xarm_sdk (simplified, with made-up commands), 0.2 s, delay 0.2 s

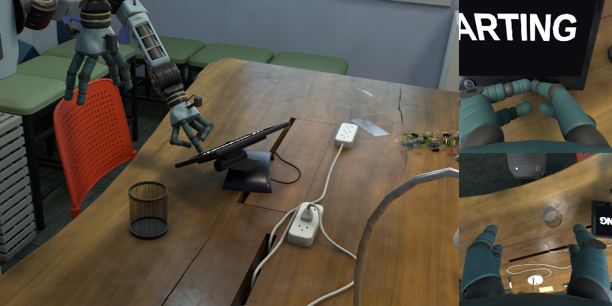R 466 94 375, 0 0 -100, 0 100 0, 112, tips 19 -66 131, 19 66 131, -19 66 131, -19 -66 131. L 439 465 99, 61 -7 -79, -12 -99 0, 0, tips 1 -1 132, 19 -13 106, -19 -13 105, -19 13 106. Camera 1339 -664 779, -52 74 -43, 81 59 4
right.set_servo_cartesian([465.6, 94.3, 375.3, -179.9, -0.2, 180.0])
right.set_gripper_position(850)
right.move_thumb(18.6, -65.8, 131.2)
right.move_index(18.6, 65.7, 131.2)
right.move_middle(-18.6, 65.7, 131.2)
right.move_ring(-18.6, -65.7, 131.2)
left.set_servo_cartesian([439.4, 464.7, 98.8, 179.8, -37.9, -6.6])
left.set_gripper_position(0)
left.move_thumb(1.3, -1.2, 131.7)
left.move_index(18.6, -13.0, 105.6)
left.move_middle(-18.6, -13.0, 105.5)
left.move_ring(-18.6, 12.9, 105.7)

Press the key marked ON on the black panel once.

right.set_servo_cartesian([465.7, 94.0, 375.1, -179.9, -0.1, 180.0])
left.set_servo_cartesian([431.2, 467.3, 106.5, 179.9, -38.0, -6.6])
left.move_thumb(0.9, -1.2, 131.8)
left.move_index(18.6, -13.1, 105.4)
left.move_ring(-18.6, 13.5, 105.8)
